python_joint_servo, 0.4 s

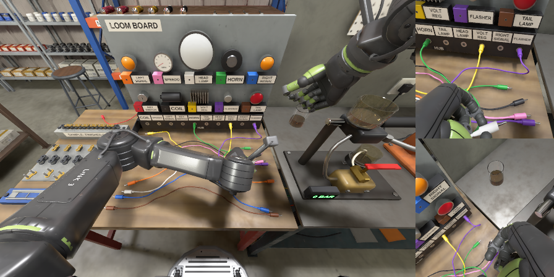R joints 106 60 -69 119 -86 96 -42, 437 -196 318, 24 68 -69, 44 -71 -55, 11, tips 18 28 106, 17 65 107, 6 44 74, -10 40 66, -21 39 60. L joints 73 4 -91 113 -150 93 -36, 393 -146 77, 12 -58 -81, -91 -40 15, 1, tips 18 -35 106, 19 -56 108, 6 -45 62, -10 -43 56, -22 -42 51. Torso joints 421. Base. Head 0 47. Camera 102 -2 529, 68 0 -73, 0 -100 0
right.servo_j([1.846, 1.054, -1.213, 2.075, -1.509, 1.679, -0.731])
right.gripper.move(0.011)
right.move_thumb(0.018, 0.028, 0.106)
right.move_index(0.017, 0.065, 0.107)
right.move_middle(0.006, 0.044, 0.074)
right.move_ring(-0.010, 0.040, 0.066)
right.move_little(-0.021, 0.039, 0.060)
left.servo_j([1.273, 0.065, -1.596, 1.976, -2.614, 1.627, -0.623])
left.gripper.move(0.001)
left.move_thumb(0.018, -0.035, 0.106)
left.move_index(0.019, -0.056, 0.108)
left.move_middle(0.006, -0.045, 0.062)
left.move_ring(-0.010, -0.043, 0.056)
left.move_little(-0.022, -0.042, 0.051)
torso.move(0.421)
base.move(0.000, 0.000, 0.000)
head.move(0.000, 0.822)

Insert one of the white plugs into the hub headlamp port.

right.servo_j([1.843, 1.057, -1.214, 2.078, -1.511, 1.676, -0.731])
left.servo_j([1.273, 0.127, -1.572, 1.940, -2.590, 1.637, -0.394])
left.gripper.move(0.000)
left.move_thumb(0.019, -0.042, 0.103)
left.move_index(0.020, -0.050, 0.104)
left.move_middle(0.006, -0.045, 0.063)
left.move_ring(-0.010, -0.043, 0.055)
left.move_little(-0.021, -0.042, 0.051)
torso.move(0.422)
head.move(0.002, 0.821)
